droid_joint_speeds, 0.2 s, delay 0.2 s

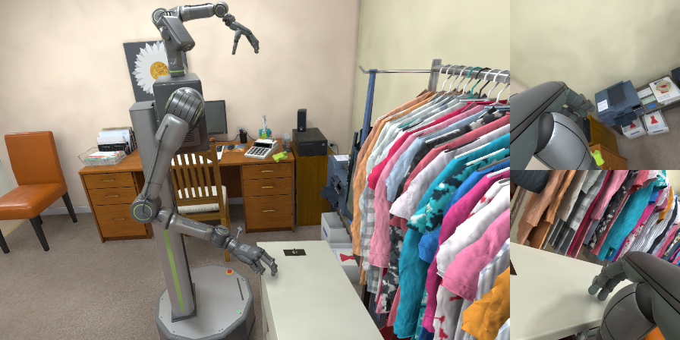R joints -35 1 97 -85 -30 112, 293 -441 770, 44 -29 -85, 54 -68 50, 53, tips 18 20 148, 28 91 149, 7 91 149, -12 48 79, -26 46 71. L joints 21 146 111 137 -57 21, 441 407 1607, 0 0 -100, -100 0 0, 114, tips 18 13 147, 25 -124 148, 5 -124 149, -15 -125 145, -33 -123 122. Torso joints 918. Camera 72 -1351 1637, 19 90 -40, 97 -24 -6

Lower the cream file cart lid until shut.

[0.08, -0.03, -0.19, -0.17, -0.07, 0.03, 0.57, 0.000, 0.000, 0.000, 0.000, 0.000, 0.000, 0.000, 0.000, 0.000, 0.000, 0.000, 0.000, 0.000, 0.000, 0.000, 0.00, 0.00, 0.00, 0.00, 0.00, 0.00, 0.00, 0.000, 0.000, 0.000, 0.000, 0.000, 0.000, 0.000, 0.000, 0.000, 0.000, 0.000, 0.000, 0.000, 0.000, 0.000, 0.000]
